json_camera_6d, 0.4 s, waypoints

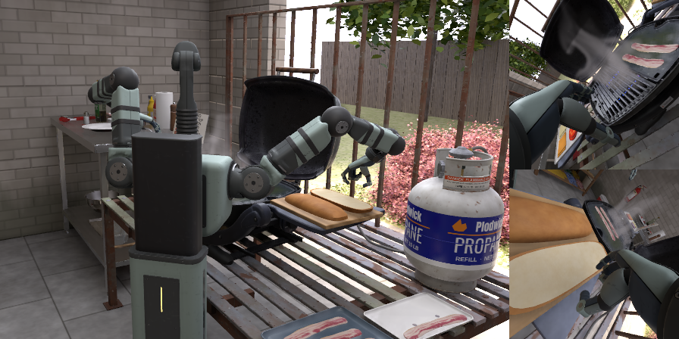R 349 59 1650, -2 97 23, -83 -14 55, 31, tips 13 9 91, 13 69 92, 5 36 62, -8 34 55. L -418 -126 1885, 11 93 34, -78 30 -55, 81, tips 13 10 103, 18 -89 104, 3 -89 105, -11 -90 102. Base. Camera 772, 2 -97 -24
{"right": {"position": [0.349, 0.059, 1.650], "rotation": [-0.565, 0.184, -0.805, -0.825, -0.144, 0.546], "gripper": 0.031, "thumb": [0.013, 0.009, 0.091], "index": [0.013, 0.069, 0.092], "middle": [0.005, 0.036, 0.062], "ring": [-0.008, 0.034, 0.055]}, "left": {"position": [-0.418, -0.126, 1.885], "rotation": [0.614, 0.206, -0.762, -0.781, 0.299, -0.548], "gripper": 0.081, "thumb": [0.013, 0.010, 0.103], "index": [0.018, -0.089, 0.104], "middle": [0.003, -0.089, 0.105], "ring": [-0.011, -0.090, 0.102]}, "base": [0.000, 0.000, 0.000]}

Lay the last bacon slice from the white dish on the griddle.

{"right": {"position": [0.350, 0.059, 1.649], "rotation": [-0.565, 0.185, -0.804, -0.825, -0.145, 0.546], "gripper": 0.031, "thumb": [0.013, 0.009, 0.091], "index": [0.013, 0.069, 0.092], "middle": [0.005, 0.036, 0.062], "ring": [-0.008, 0.034, 0.055]}, "left": {"position": [-0.417, -0.127, 1.884], "rotation": [0.614, 0.207, -0.762, -0.781, 0.300, -0.548], "gripper": 0.081, "thumb": [0.013, 0.010, 0.103], "index": [0.018, -0.089, 0.104], "middle": [0.003, -0.089, 0.105], "ring": [-0.011, -0.090, 0.102]}, "base": [-0.030, -0.096, -0.226]}
